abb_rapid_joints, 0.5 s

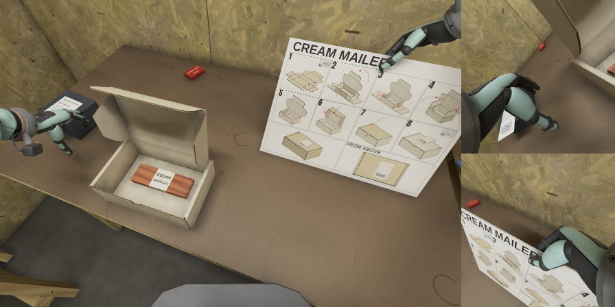R joints 65 66 -23 73 122 -108 84, 597 -335 1025, -22 62 -75, 86 -24 -45, 0, tips 13 32 104, 16 42 104, 4 41 105. L joints 21 84 -17 109 84 -51 31, 511 387 880, 9 -3 -100, -96 26 -10, 70, tips 13 2 105, 18 -80 106, 3 -80 106. Torso joints 201. Base. Head 0 45. Camera 165 0 1310, 57 0 -82, 0 -100 0
T_ROB_R: MoveAbsJ [65.3,65.8,-23.3,73.1,122.0,-107.9,83.9], vmax, fine, tool0;
T_ROB_R: g_MoveTo 0.0;
T_ROB_R: Set_thumb [12.7,31.9,104.0];
T_ROB_R: Set_index [15.7,42.5,104.3];
T_ROB_R: Set_middle [3.7,41.5,105.3];
T_ROB_L: MoveAbsJ [20.7,84.1,-17.2,109.3,83.5,-50.5,30.6], vmax, fine, tool0;
T_ROB_L: g_MoveTo 69.8;
T_ROB_L: Set_thumb [12.9,2.2,104.9];
T_ROB_L: Set_index [17.8,-80.2,105.7];
T_ROB_L: Set_middle [3.2,-80.3,105.6];
Set_torso [200.6];
Set_base [0.0,0.0,0.0];
Set_head [0.1,45.0];

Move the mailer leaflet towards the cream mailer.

T_ROB_R: MoveAbsJ [55.2,74.3,-16.5,93.7,118.0,-98.3,88.0], vmax, fine, tool0;
T_ROB_R: Set_thumb [14.8,51.5,95.6];
T_ROB_R: Set_index [16.7,31.5,98.3];
T_ROB_R: Set_middle [4.2,33.4,101.1];
T_ROB_L: g_MoveTo 69.9;
T_ROB_L: Set_thumb [12.9,2.1,104.9];
T_ROB_L: Set_index [17.7,-80.4,105.7];
T_ROB_L: Set_middle [3.3,-80.5,105.6];
Set_base [-0.1,0.0,0.0];
